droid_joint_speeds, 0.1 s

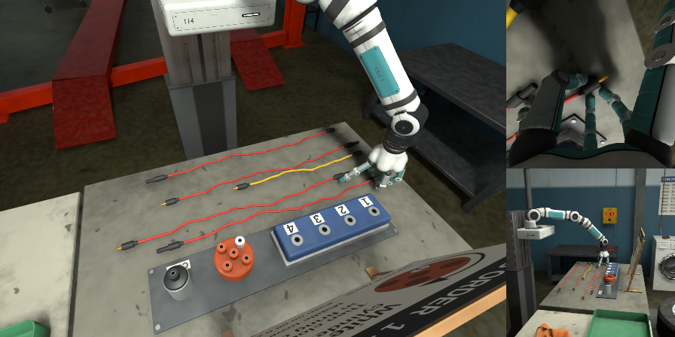R joints -36 87 47 7 43 29, 607 419 15, 0 10 -99, 100 3 0, 27, tips 0 -21 147, 113 -37 129, 13 18 147, -13 17 146, -113 -37 129. Torso joints 894. Base. Camera 930 -163 637, -61 26 -75, 36 93 2

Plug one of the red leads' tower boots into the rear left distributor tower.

[0.00, 0.00, 0.00, 0.00, 0.00, 0.00, 0.88, 0.000, 0.021, 0.000, 0.000, 0.000, 0.000, -0.008, -0.022, -0.001, 0.012, -0.005, 0.002, 0.000, 0.000, 0.000, 0.000, 0.000, 0.000, 0.00]
